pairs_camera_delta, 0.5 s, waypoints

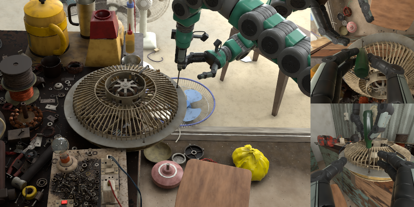R 138 -123 1662, -77 41 -49, -63 -57 53, 66, tips 0 -42 145, 12 40 146, -12 41 147. L 88 -149 1610, -7 69 72, -8 71 -70, 12, tips 0 17 145, 12 -14 146, -12 -10 146. Camera 1163, 3 -74 -67

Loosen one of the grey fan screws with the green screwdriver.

R: position x=+0 y=+0 z=+0 grip=+1 thumb thumb_x=+0 thumb_y=+0 thumb_z=+0 index index_x=+0 index_y=+0 index_z=+0 middle middle_x=+0 middle_y=+0 middle_z=+0 | L: position x=+0 y=+2 z=-1 grip=-12 thumb thumb_x=+0 thumb_y=-18 thumb_z=-7 index index_x=+0 index_y=+15 index_z=-6 middle middle_x=+0 middle_y=+13 middle_z=-6
